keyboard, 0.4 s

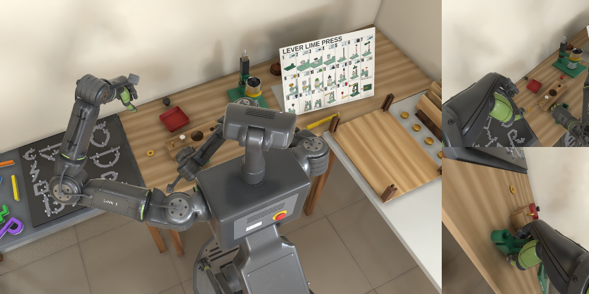R -145 1282 780, 35 89 30, -65 1 76, 27, tips 16 25 124, 21 66 126, 4 67 125, -12 63 122, -28 64 110. L -295 898 774, 25 97 5, 15 1 -99, 35, tips 16 -21 125, 21 -72 125, 5 -72 125, -13 -72 122, -27 -75 109. Base. Camera 1309, -2 83 56, 100 3 0

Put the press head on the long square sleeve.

R> r3 x15 index 1 -2 0 middle -1 -1 0 ring 0 -1 -1 little 1 -2 0
